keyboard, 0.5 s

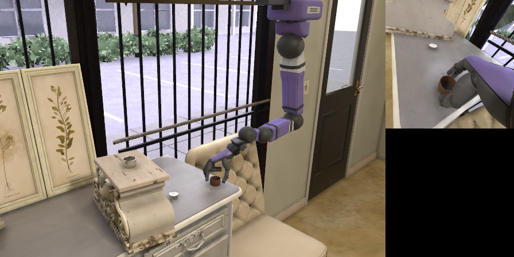R 99 680 1322, -11 92 -37, -99 -9 8, 56, tips 15 13 122, 24 84 123, 6 84 123, -9 31 78, -18 32 70. Base. Camera 703, 0 32 95, 100 0 0

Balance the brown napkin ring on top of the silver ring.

> x11 thumb 0 8 0 index 0 -5 0 middle 0 -10 0
